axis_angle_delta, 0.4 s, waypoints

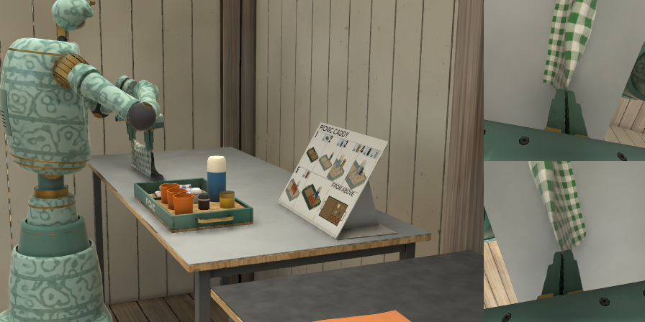R 345 -164 131, 7 13 -99, 100 1 7, 2. L 339 76 130, 6 -13 -99, -100 -2 -6, 2. Base. Camera -321 -2605 556, 39 90 -19, 92 -39 0

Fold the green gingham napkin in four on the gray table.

right position: -2.3 1.9 3.4; rotation: -0.05 0.74 -0.67 1.4; gripper: 0.0
left position: -1.9 1.8 3.5; rotation: -0.19 0.55 -0.81 1.2; gripper: 0.0
